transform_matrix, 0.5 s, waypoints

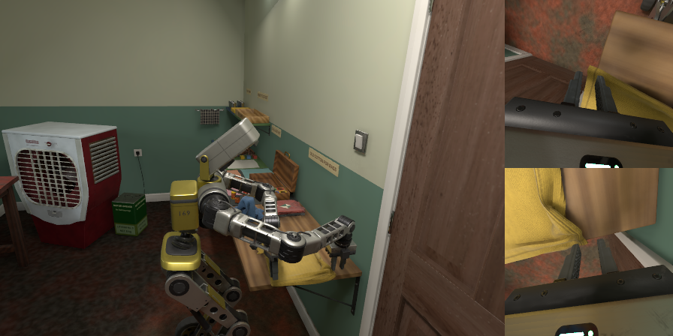R 549 -251 796, 2 11 -99, 100 2 2, 28. L 274 -258 790, 1 -32 -95, -4 95 -32, 22. Base. Camera -30 -1246 1570, 19 93 -31, 98 -19 3
right matrix: -0.020 1.000 0.018 0.549 0.994 0.018 0.111 -0.251 0.110 0.021 -0.994 0.796; gripper: 0.028
left matrix: -0.999 -0.042 0.011 0.274 -0.043 0.947 -0.319 -0.258 0.004 -0.319 -0.948 0.790; gripper: 0.022
base: 0.000 0.000 0.000

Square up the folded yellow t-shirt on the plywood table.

right matrix: 0.027 1.000 0.015 0.549 0.980 -0.030 0.199 -0.261 0.199 0.009 -0.980 0.827
left matrix: -0.999 0.032 0.002 0.278 0.030 0.949 -0.314 -0.260 -0.012 -0.314 -0.949 0.825; gripper: 0.025
